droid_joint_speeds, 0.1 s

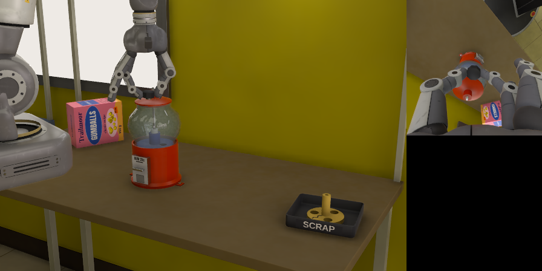R joints 12 9 32 118 -24 64 -144, 473 129 289, 0 -1 -100, -86 50 -1, 25, tips 0 -27 175, 30 95 177, 0 21 177, -30 94 176. Torso joints 728. Camera -275 -1084 591, 58 76 -29, 79 -61 -1

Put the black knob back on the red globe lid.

[-0.17, 0.21, 0.10, -0.61, -0.28, 0.56, -0.32, 0.93, 0.000, 0.000, 0.000, 0.000, 0.000, 0.000, 0.000, 0.000, 0.000, 0.000, 0.000, 0.000, 0.000]
